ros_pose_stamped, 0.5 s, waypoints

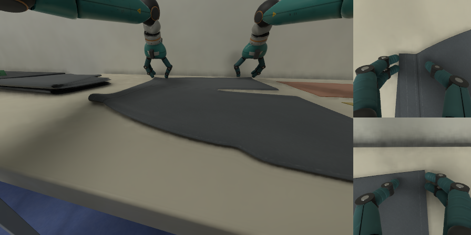R 803 -347 829, 49 -19 -85, -22 -97 9, 50, tips 0 -34 146, 12 33 146, -12 33 146. L 783 83 827, 53 -3 -85, -22 -97 -11, 50, tips 0 34 146, 12 -33 147, -12 -33 147. Base. Head 0 26. Camera 181 0 887, 90 0 -44, 0 -100 0
right_pose: {position: {x: 0.8034, y: -0.3465, z: 0.8285}, orientation: {x: 0.957, y: -0.095, z: 0.264, w: 0.071}}
right_gripper: {position: 0.0500}
right_thumb: {thumb_x: 0.0000, thumb_y: -0.0344, thumb_z: 0.1455}
right_index: {index_x: 0.0115, index_y: 0.0327, index_z: 0.1462}
right_middle: {middle_x: -0.0115, middle_y: 0.0327, middle_z: 0.1462}
left_pose: {position: {x: 0.7827, y: 0.0831, z: 0.8273}, orientation: {x: -0.954, y: 0.121, z: -0.273, w: 0.021}}
left_gripper: {position: 0.0501}
left_thumb: {thumb_x: 0.0000, thumb_y: 0.0343, thumb_z: 0.1457}
left_index: {index_x: 0.0115, index_y: -0.0329, index_z: 0.1469}
left_middle: {middle_x: -0.0115, middle_y: -0.0329, middle_z: 0.1469}
base: {forward: 0.0000, left: 0.0000, turn_left: 0.000}
head: {pan: 0.000, tilt: 0.451}

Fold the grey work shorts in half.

right_pose: {position: {x: 0.8034, y: -0.3465, z: 0.8225}, orientation: {x: 0.957, y: -0.095, z: 0.264, w: 0.071}}
right_gripper: {position: 0.0502}
right_thumb: {thumb_x: 0.0000, thumb_y: -0.0345, thumb_z: 0.1456}
right_index: {index_x: 0.0115, index_y: 0.0330, index_z: 0.1462}
right_middle: {middle_x: -0.0115, middle_y: 0.0330, middle_z: 0.1462}
left_pose: {position: {x: 0.7827, y: 0.0831, z: 0.8233}, orientation: {x: -0.954, y: 0.121, z: -0.273, w: 0.021}}
left_thumb: {thumb_x: 0.0000, thumb_y: 0.0345, thumb_z: 0.1460}
left_index: {index_x: 0.0115, index_y: -0.0326, index_z: 0.1469}
left_middle: {middle_x: -0.0115, middle_y: -0.0326, middle_z: 0.1469}
base: {forward: -0.0006, left: -0.0002, turn_left: 0.000}
head: {pan: -0.011, tilt: 0.448}
